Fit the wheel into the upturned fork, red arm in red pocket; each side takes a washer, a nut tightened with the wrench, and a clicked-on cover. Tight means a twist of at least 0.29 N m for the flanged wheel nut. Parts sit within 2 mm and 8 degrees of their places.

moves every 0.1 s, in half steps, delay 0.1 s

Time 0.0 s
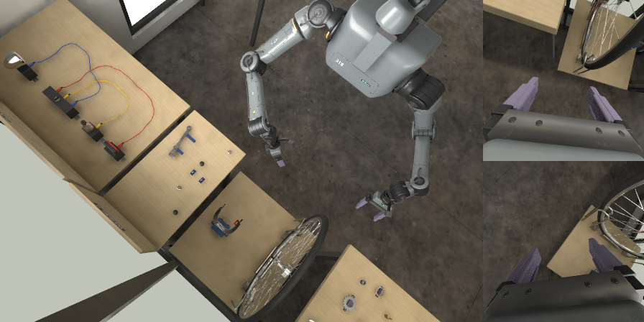C573 R590852361545587480511473404094e544781446 L695847292472589464417497556094e747792384

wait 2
R498500500498498500500
R496500499496496501500
R494500499494494503500
R492500499492492503500
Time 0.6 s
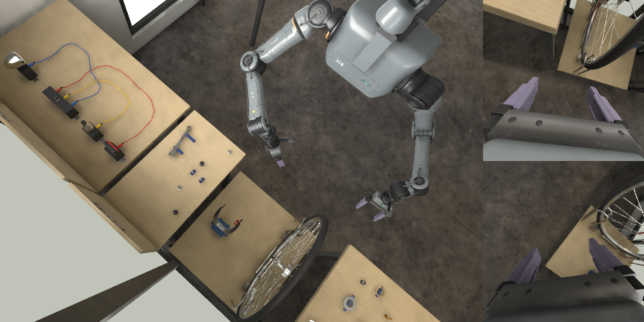C573 R589852361545587479513471405094e543781446 L695847292472589464417497556094e747792384

R488498500489490504500
R484500501487488504500e497504519
R482500501485484507500e497504519
R480498501483482509500e495502519
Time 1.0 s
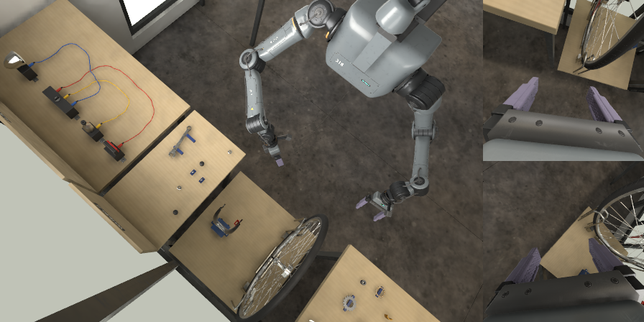C573 R586852361544586476522463410094e542781449 L695847292472589464417497556094e747792384

R476496500479480510500e492500524
R474496500477478510500e492498526
R472496503478476512500e493498528
R468496501476474516500e491498528
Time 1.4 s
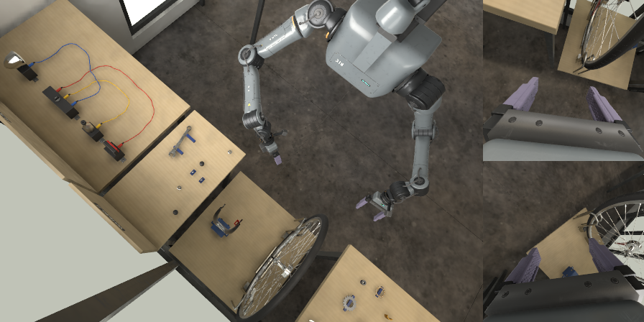C573 R581851361542585469539452421094e541781454 L695847292472589464417497556094e747792384

R466496502475472519500e491498532
R462492502473470519500e492496536
R458492505471468523500e490494538
R456490505472468525500e490494538
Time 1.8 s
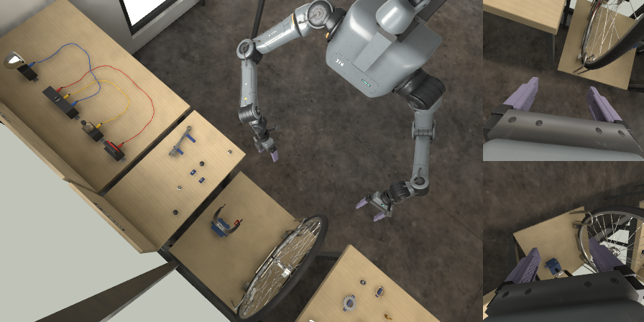C573 R573850362538584461562446443094e539780461 L695847292472589464417497556094e747792384

R457488507472466527500e491494540
R453486508471464531500e491490542
R449486509472462535500e491488542
R449484511472462537500e491488542
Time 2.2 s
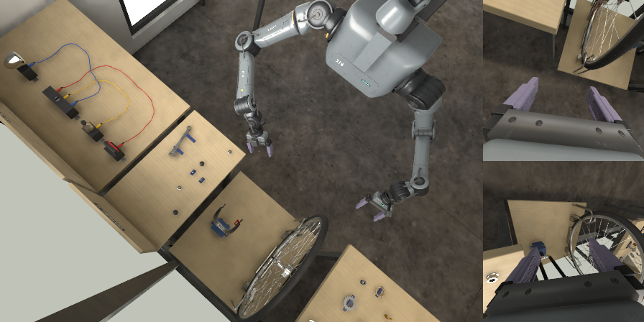C573 R563847364530582452585454474094e537779469 L695847292472589464417497556094e747792384

R447480511472462539500e491486544
R446478515473460543500e492484546
R445476513476460547500e491482544
R446474515478458548500e493482544
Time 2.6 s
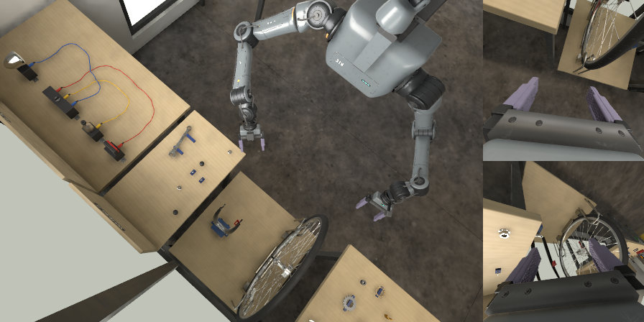C573 R551842367520580443598481509094e535776479 L695847292472589464417497556094e747792384

R446470515478458550500e493480544
R446470519480458552500e493476544
R448466519483458554500e495474541
R450464519483458556500e497474541
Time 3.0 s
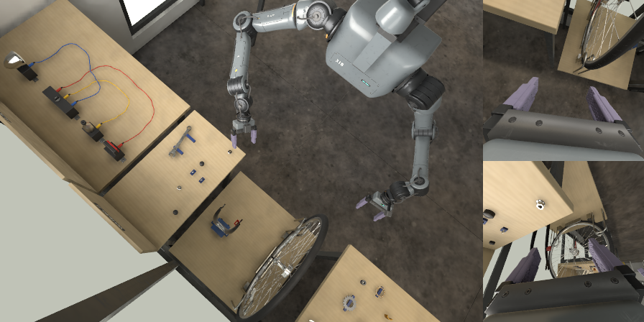C573 R539836370509576436589522540094e534771488 L695847292472589464417497556094e747793384

R452464518485458557500e497474539
R455462520490458559500e496472537
R454458518490460559500e496470535
R458458517492462558500e498470535
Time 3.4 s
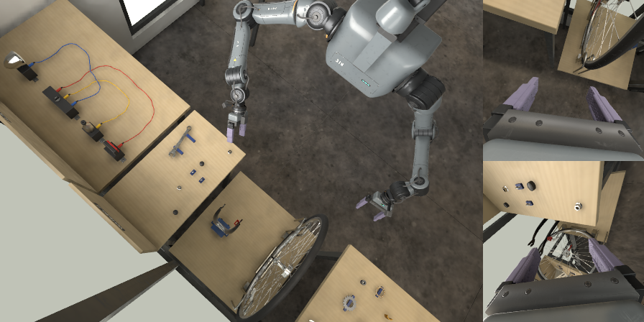C573 R528827375498571430554560559094e533765497 L695847292472589464417497556094e747792384

R462458517494462560500e497470531
R466458516498462559500e497468529
R468456516498464559500e499468529
R470456515500466557500e500470526
